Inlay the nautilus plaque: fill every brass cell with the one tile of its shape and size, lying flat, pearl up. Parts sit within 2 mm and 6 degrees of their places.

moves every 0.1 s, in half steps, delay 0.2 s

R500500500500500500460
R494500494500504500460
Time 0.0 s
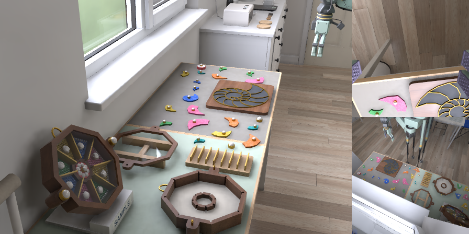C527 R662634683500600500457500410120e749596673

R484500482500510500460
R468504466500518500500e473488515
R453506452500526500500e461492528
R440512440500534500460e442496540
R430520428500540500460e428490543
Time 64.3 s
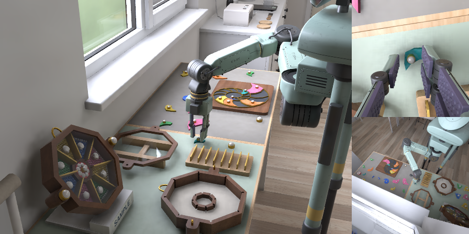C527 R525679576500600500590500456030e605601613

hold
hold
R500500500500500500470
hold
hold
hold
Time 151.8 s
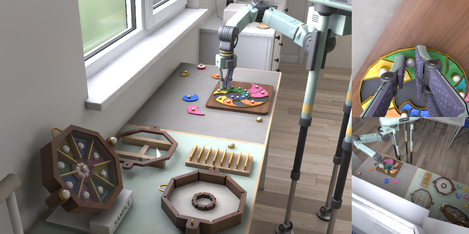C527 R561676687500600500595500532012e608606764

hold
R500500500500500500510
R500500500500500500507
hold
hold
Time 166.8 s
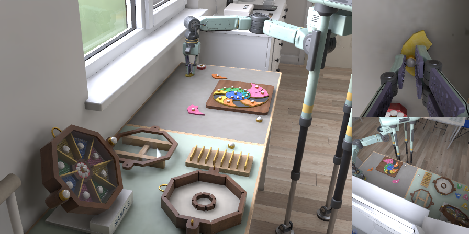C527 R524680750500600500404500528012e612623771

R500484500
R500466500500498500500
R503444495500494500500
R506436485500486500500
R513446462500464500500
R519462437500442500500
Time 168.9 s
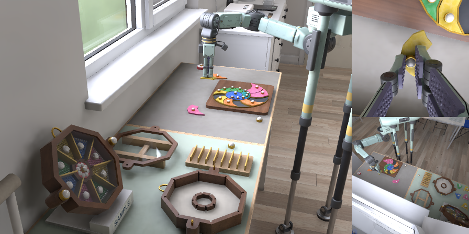C527 R543663693500600500506500400012e601615759

R523514429498432501500
R521518436500438500500
R517520450499450498500
R512522467499466498500
R508522479500480500500
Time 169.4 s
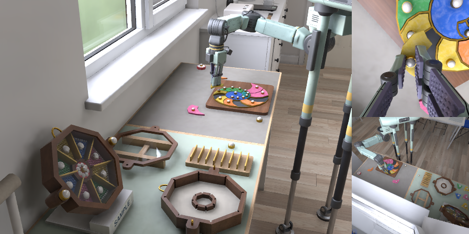C527 R549667674500600500563500422012e594618751

R503512491
R501504496498496501500
hold
R500500500500500500500
hold
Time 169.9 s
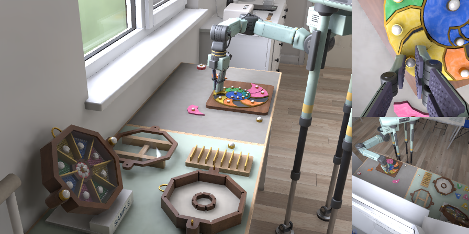C527 R550670670500600500573500432012e593619750

R500506500
R500514500
R500516500
R501516502
R501514502
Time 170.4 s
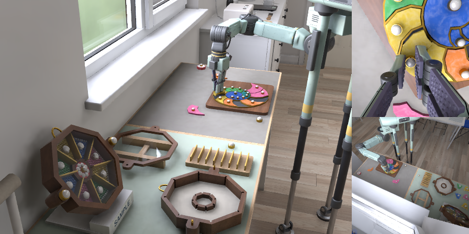C527 R550672670500600500573500431012e593620750

R500512500
R500508500
R500508500
hold
hold
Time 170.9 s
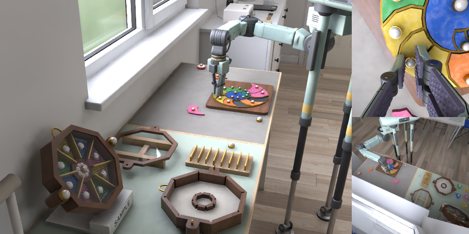C527 R550675670500600500573500431012e593622750

hold
R500502500500500500510
R500502500500500500507
hold
hold
hold
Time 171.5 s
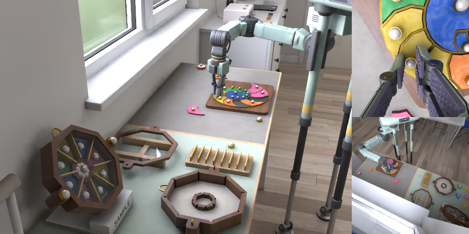C527 R550676671500600500573500431020e593622750

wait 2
R500482500
R501466504500502500510
R502456527500512500500
R506460557500524500500
R508470590500536500500
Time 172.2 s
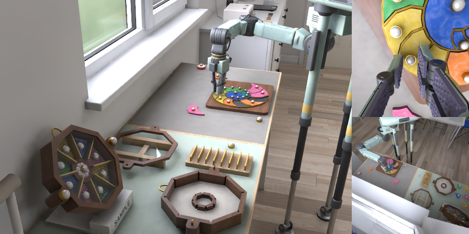C527 R551671671500600500572500430024e594619751

R511482610500544500500
R514490620499548498500
R514496622499550498500
R513500622502550499500
R513502622502552499500
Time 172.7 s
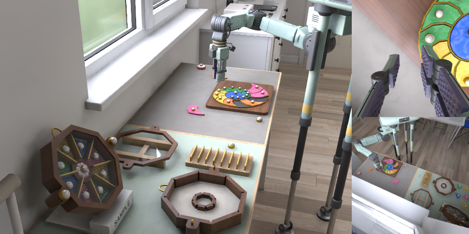C527 R553665698500600499541499409030e611617770

R513510622502550499500
R511518618502548499500e573516543
R510526602502542499500
R508532575500532500500
R505534547500520500500
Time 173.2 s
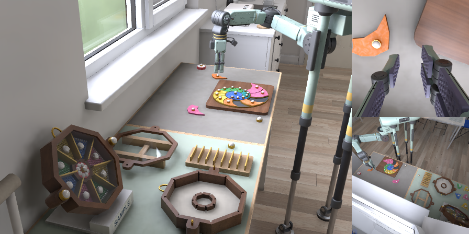C527 R557669732500600500493500400030e631620782

R504530524502510499500
R501516508
hold
R500500500
hold
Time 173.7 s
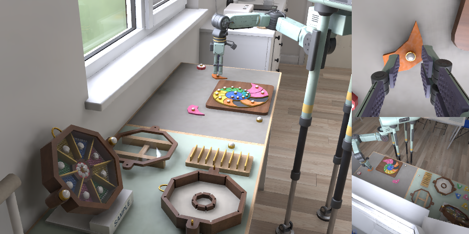C527 R558674739500600500483500401030e635622784

R500502500
R499510498
R499520498
R499522498
R500518500
R500512500
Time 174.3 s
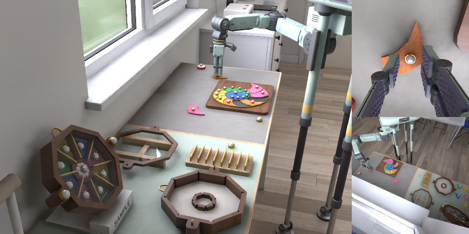C527 R558678738500600500484500401030e635624784

R500508500
hold
hold
R500500500498500501470
hold
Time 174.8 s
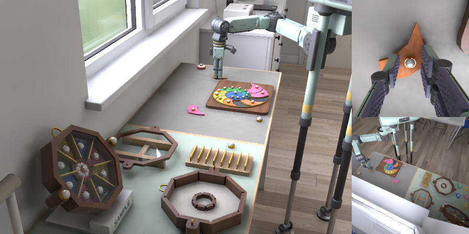C527 R558680738500600500484500401030e635625785

R500500500500500500500
hold
hold
hold
hold
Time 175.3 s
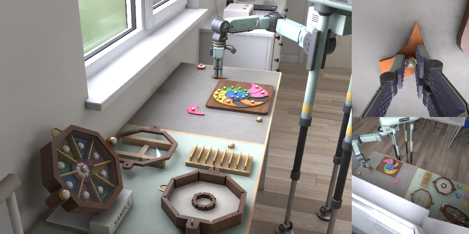C527 R558680738500600500484500401013e635625785

hold
hold
hold
R500484500
R500466500
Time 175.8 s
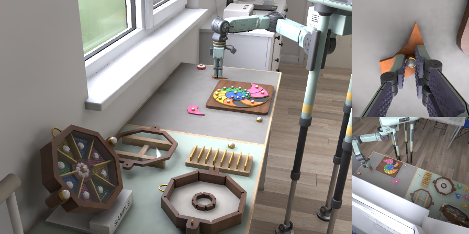C527 R558680738500600500484500401012e635625785

R501446496
R502434487
R509442451
R514458413
R518476395
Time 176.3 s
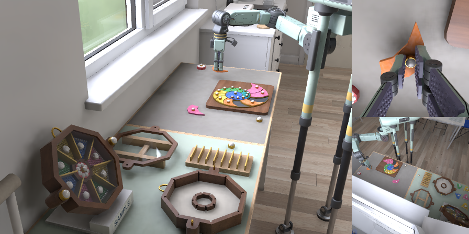C527 R559667734500600500484500401012e634618783

R520486388
R520494388
R520498386
R519500391
R518500389
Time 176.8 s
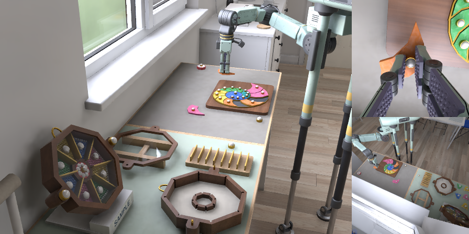C527 R564663705500600501484501401012e619613775

R519500391
R520500388
R518502389
R518502389498498501500
R518508389
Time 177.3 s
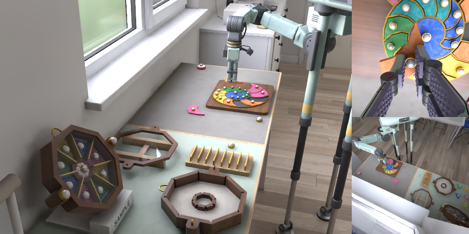C527 R569663675500600501484501401012e602608759

R520512393
R517518410
R512524429
R507526451
R505522475
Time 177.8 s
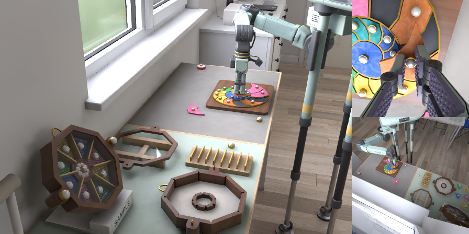C527 R573667649500600500485500401012e589607738

R501514491
hold
hold
hold
hold
R501506502
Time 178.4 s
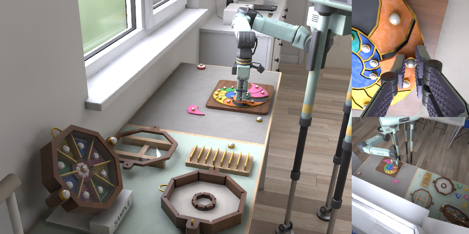C527 R574671646500600500484500401012e587609735

R503512501
R503516501
R500514500
R498512501
R500512500
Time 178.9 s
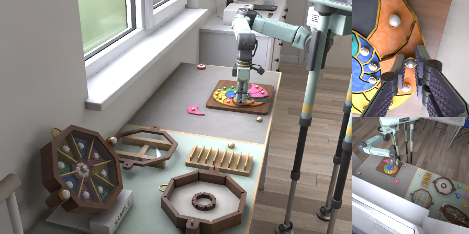C527 R574673646500600500485500401012e587610736

R500512500
R500508500
R500504500
hold
hold
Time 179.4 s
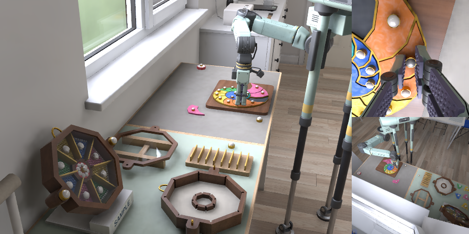C527 R574676646500600500485500401012e587611736

R500502500500500500510
R500502500500500500507
hold
hold
R500500500
hold
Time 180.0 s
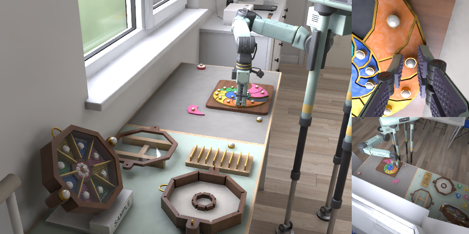C527 R574676646500600500485500401020e586611736

hold
R500484500
R496468499500500500510
R475458495500504500500
R449460493500508500500
R420468488499512498500
R398480485500516500500
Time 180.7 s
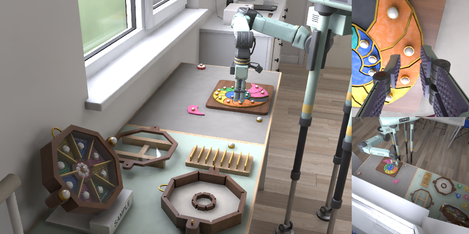C527 R568668645500600500482500402030e587608734

R387492482500518500500
R384500481501518502500
R388510484501518502500
R388518484501518502500
R405530485501514502500
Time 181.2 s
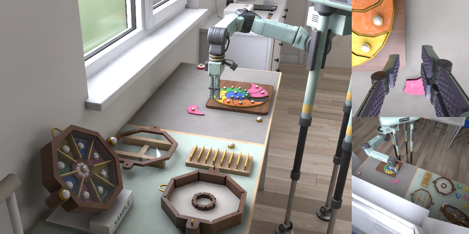C527 R540666641501600500467500406030e582610721

R427534488501510502500
R454534494499508504500
R476530497
R491518499
hold
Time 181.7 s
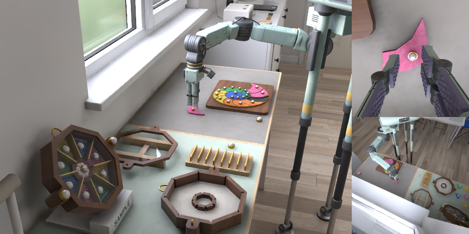C527 R523674639500600500458500409030e579615710

R501502497500500500500
hold
hold
R500510500
R500518500
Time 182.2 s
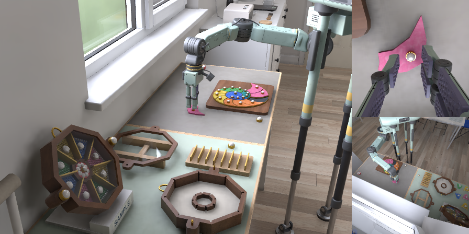C527 R523675639500600500458500409030e579616709

R500522500
R500518500
R500514500
R500508500
R500504500
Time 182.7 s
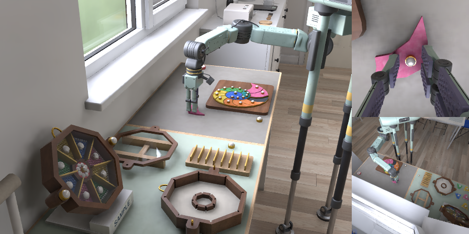C527 R523679638500600500458500409030e579618709

hold
R500500500500500500470
hold
hold
hold
hold
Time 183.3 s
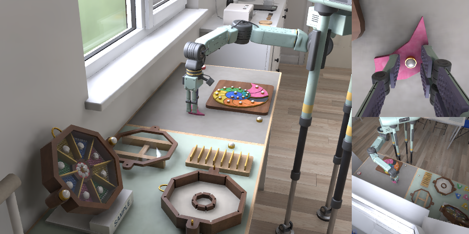C527 R523680638500600500458500409019e579618709

hold
hold
hold
hold
hold
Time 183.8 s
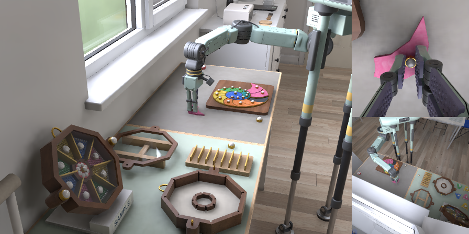C527 R523680638500600500458500409013e579618709

hold
hold
R500484500
R500464500
R508442504500496500500
R523432507500488500500
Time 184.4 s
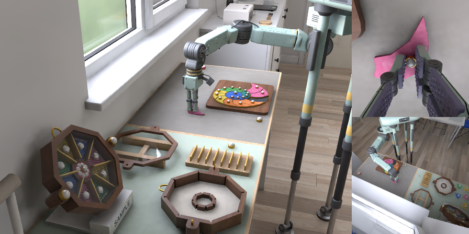C527 R523678638500600500458500409013e579616709

R560440516500466500500
R597460525500446500500
R616478532499436498500
R619490535501434497500
R621498534501434497500
